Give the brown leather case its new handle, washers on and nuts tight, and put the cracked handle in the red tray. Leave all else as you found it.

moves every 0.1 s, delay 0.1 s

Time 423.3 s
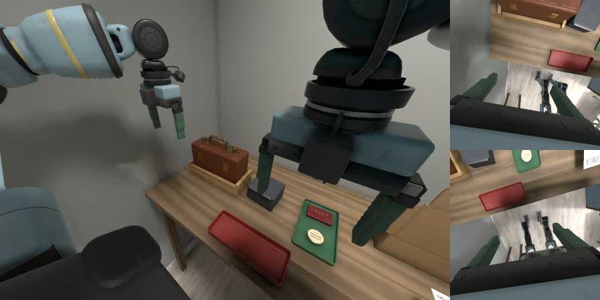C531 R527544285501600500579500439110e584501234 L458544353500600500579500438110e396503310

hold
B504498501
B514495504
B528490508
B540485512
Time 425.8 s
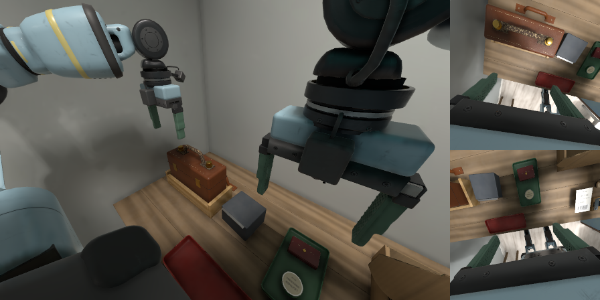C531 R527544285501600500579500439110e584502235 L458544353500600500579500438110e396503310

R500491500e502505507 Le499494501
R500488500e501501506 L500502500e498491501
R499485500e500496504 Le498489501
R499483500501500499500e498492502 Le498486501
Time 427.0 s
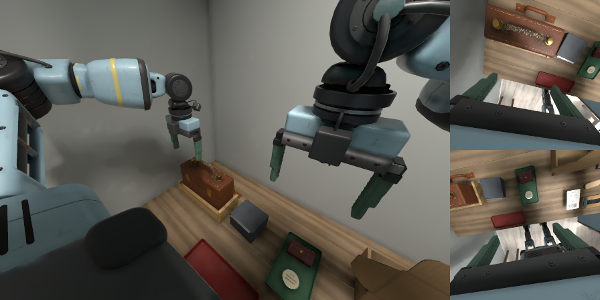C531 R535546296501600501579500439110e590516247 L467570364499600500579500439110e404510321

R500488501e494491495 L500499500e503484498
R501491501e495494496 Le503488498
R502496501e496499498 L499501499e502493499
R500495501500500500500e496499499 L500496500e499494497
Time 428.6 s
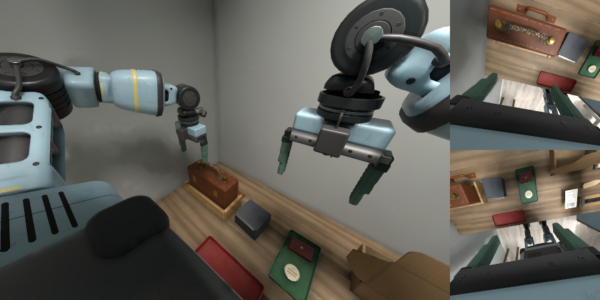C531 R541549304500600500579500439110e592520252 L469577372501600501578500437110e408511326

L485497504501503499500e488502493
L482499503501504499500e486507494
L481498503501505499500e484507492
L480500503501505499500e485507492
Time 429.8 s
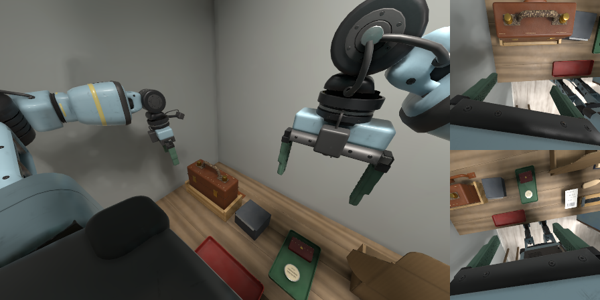C531 R541549303500600500579500439110e592520251 L447581374511599501555495416110e389523317

L497513497500515496500e491525500
L500515497500516496500e494525502
L503516497500517497500e496526503
L507514497501519497500e498525504
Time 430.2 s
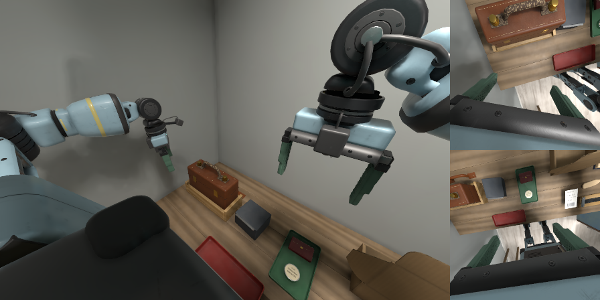C531 R541549304500600500579500439110e592520251 L446587373518598498533492406110e385534316

L509514496501521497500e502524507
L511513497501521497500e505523508
L514513497501522498500e507520510
L517510497502523499500e510517511
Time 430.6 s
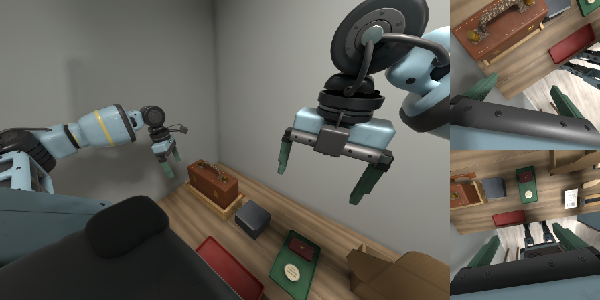C531 R541549304500600500579500439110e592520252 L450593372521598494502493400110e386544319

Re500500500 L518508497502523499500e510516512
L519506498503523499500e511513512
L522504498503525499500
L523502498504526500500
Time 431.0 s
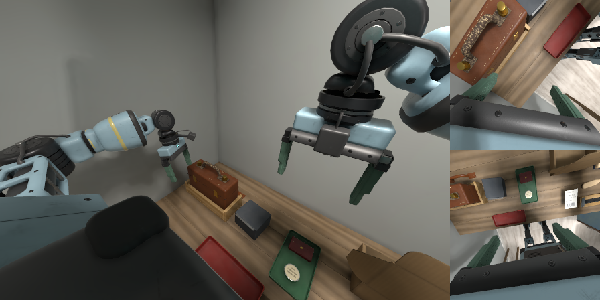C531 R541549304500600500579500439110e592520252 L459596370519598490464497407110e391552325

L521500499504524501500e516505514
L519498500504522501500e516501513
L518496500504521501500e515499512
L517496500504520502500e514499511
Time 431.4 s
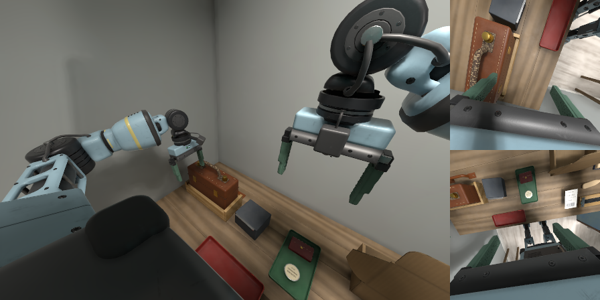C531 R541549304500600500579500439110e592520252 L468596370514598490434502425110e398554331

L516494501505519502500e515497511
L515493501505518502500e513496509
L512493501504516503500e514494509
L510493501503514503500e512494508
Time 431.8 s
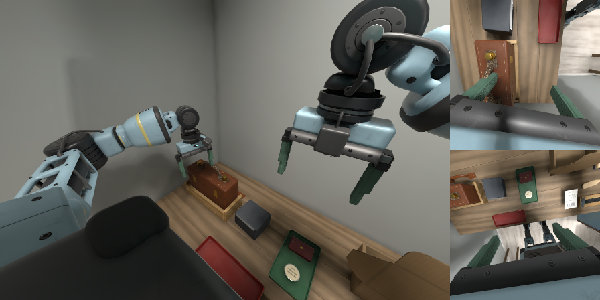C531 R541549304500600500579500439110e592520252 L474593371507600493416503446110e405552336

L510492502504513503500e510494506
L508494502504512503500e509494505
L507493501503510502500e508494504
L505495501502508502500e507495504
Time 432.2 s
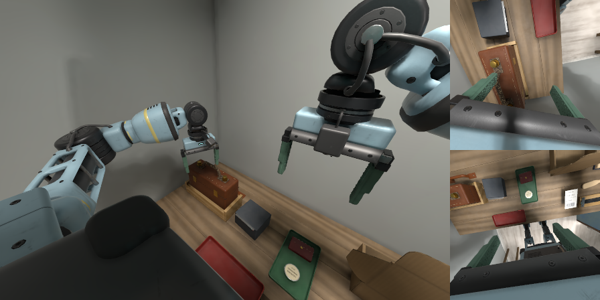C531 R541549304500600500579500439110e592520252 L478590371503600498407501462110e409549338

L504496501502506502500e505496503
L503497501501504502500e504497502
L502497500501503501500
hold
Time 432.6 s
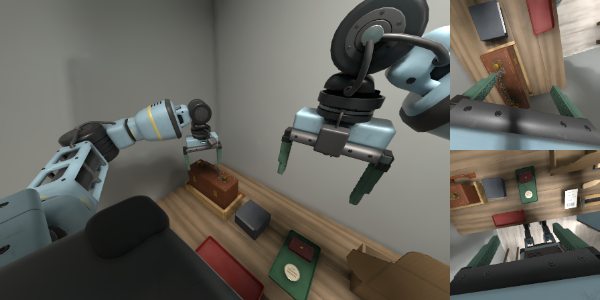C531 R541549304500600500579500439110e592520251 L479588372500600500405500469110e411548339

hold
hold
hold
R508500494e508495492 L509502504500511500460
R516500487e517489482 L519505509500525500460
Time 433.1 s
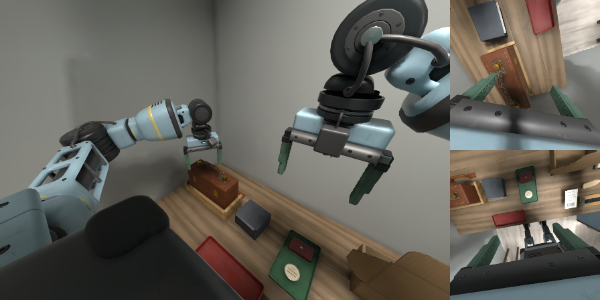C531 R541549304500600500579500439110e592520252 L479588372500600500405500469110e411548339

R526500479e524483471 L531509513500538500460
R532500475e527480463 L537512515500546499460
R531499475e525487465 L537513515501547499460
R526500478e522499474 L531513513501542500471
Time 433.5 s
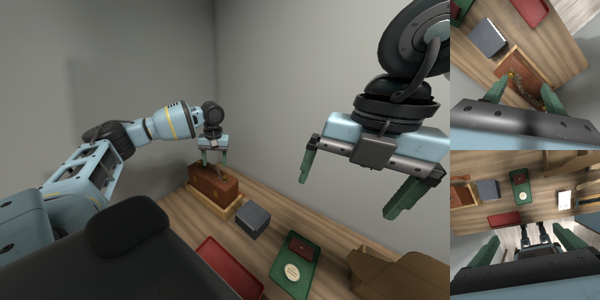C531 R551549296501600501579500439110e602513240 L491592377500600499402500521061e422549344

R519499484 L522510511501531500500
R513501490 L513510506500520500500
L506504503501510499500
R501499499 L501501501
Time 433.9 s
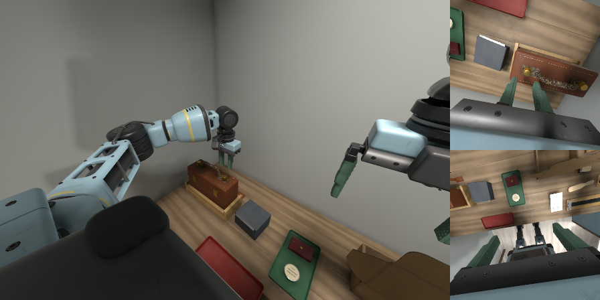C531 R560549288500600500579500439110e609514231 L501596381500600499423500564032e433550347

L499500500500501500500
R500500500
hold
L500501500500500500494
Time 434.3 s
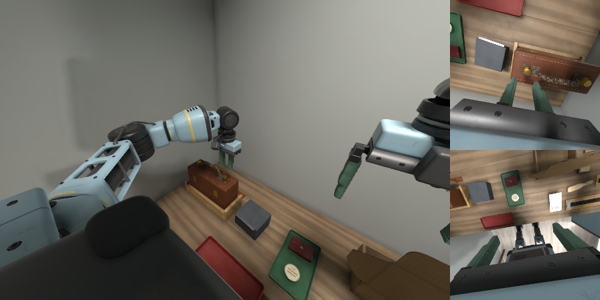C531 R561549288500600500579500439110e609514231 L502597382500600500426500567032e433551347

L498510501500502500500
L496520502500504500500
L496528502500506500500
L496530501500506500500
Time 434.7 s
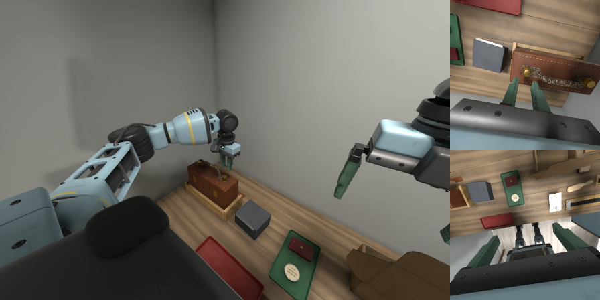C531 R561549288500600500579500439110e609514231 L501601382500600500428500569026e433552347

L497525501500504500500e497506499
L499517500
L500508500
hold
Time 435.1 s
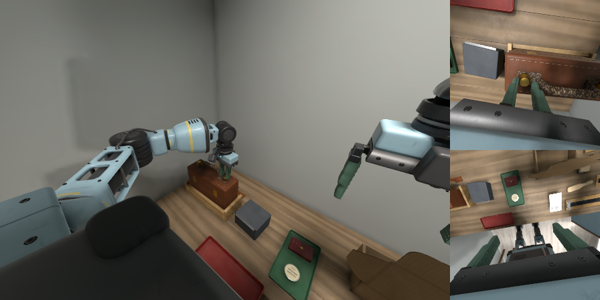C531 R561549288500600500579500439110e609514231 L500612382500600500432500573026e432556346

hold
L500500500500491500474
L500500500500480500500
L500500500500464500500
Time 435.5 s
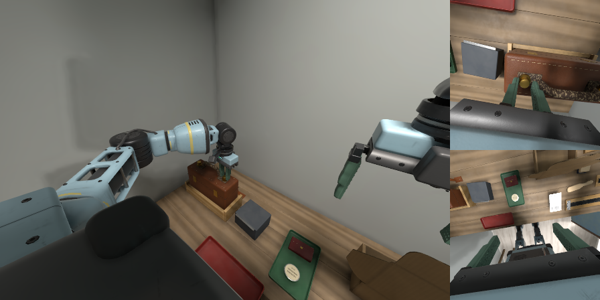C531 R561549288500600500579500439110e609514231 L500612382500600500428500570022e432556346

L500500500500451500500
L500500500500445500500e500499500
L501500500500443500500
L501500500500443500500
